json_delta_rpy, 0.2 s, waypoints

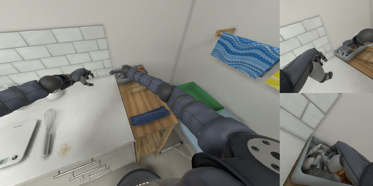R 834 -152 948, 37 -7 -93, 91 -16 38, 15, tips 15 26 125, 15 69 125, 6 44 74, -10 40 66, -21 39 60. L 679 86 1064, 29 -43 -85, -87 25 -43, 25, tips 15 -19 124, 15 -75 125, 7 -43 74, -10 -41 66, -21 -39 59. Base. Head -20 46. Camera 126 -28 1442, 66 -24 -72, -34 -94 0

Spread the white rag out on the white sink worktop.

{"right": {"position": {"x": -0.2, "y": -0.1, "z": 0.1}, "grip": 0.09, "thumb": {"thumb_x": 0.0, "thumb_y": 5.1, "thumb_z": 0.0}, "index": {"index_x": 0.0, "index_y": -4.7, "index_z": 0.0}, "middle": {"middle_x": 0.0, "middle_y": 0.0, "middle_z": 0.1}, "ring": {"ring_x": -0.1, "ring_y": 0.0, "ring_z": -0.1}, "little": {"little_x": 0.3, "little_y": 0.0, "little_z": 0.0}}, "left": {"position": {"x": 0.0, "y": -0.1, "z": 0.0}, "thumb": {"thumb_x": 0.1, "thumb_y": 0.1, "thumb_z": 0.0}, "middle": {"middle_x": 0.0, "middle_y": 0.0, "middle_z": 0.1}, "ring": {"ring_x": 0.0, "ring_y": 0.4, "ring_z": -0.4}, "little": {"little_x": 0.5, "little_y": 0.0, "little_z": -0.6}}}
